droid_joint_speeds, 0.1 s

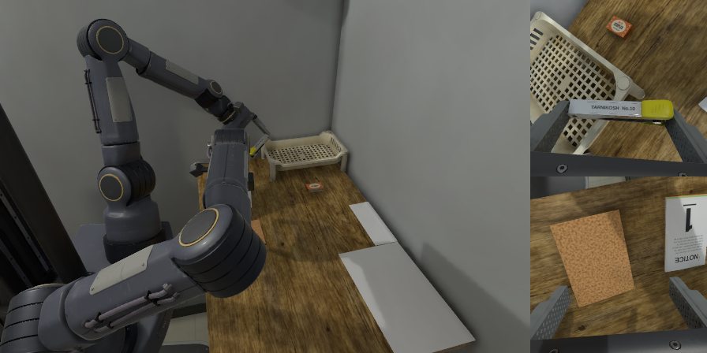R joints -9 61 65 94 121 -70 -92, 346 163 1032, -2 28 -96, -4 96 28, 101. L joints -18 -2 -61 114 31 32 56, 402 447 1057, 63 -7 -77, -62 -64 -45, 98. Torso joints 545. Base. Camera 406 -495 1572, 2 82 -57, 100 -4 -3

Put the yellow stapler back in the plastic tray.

[0.00, 0.00, 0.00, 0.00, 0.00, 0.00, 0.00, 0.08, -0.08, 0.29, 0.15, -0.43, -0.38, 0.09, -0.49, 0.13, 0.000, 0.000, 0.000, 0.00]
